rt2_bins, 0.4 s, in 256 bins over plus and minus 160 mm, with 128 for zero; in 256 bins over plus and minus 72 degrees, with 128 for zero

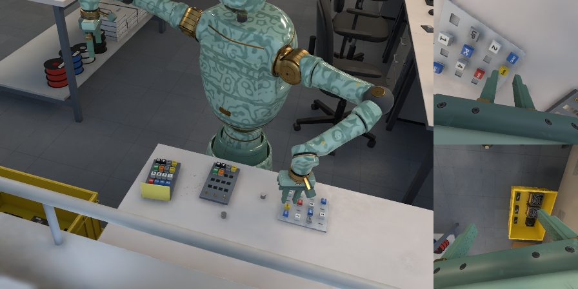R 442 -438 1054, 0 0 -100, 76 65 0, 110. L 372 452 805, -2 -6 -100, 69 -72 3, 27. Base. Camera 1284 802 1817, -61 -45 -65, -64 77 7

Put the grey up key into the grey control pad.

0 128 128 128 128 128 128 0 123 184 121 128 129 97 192 128 128 128
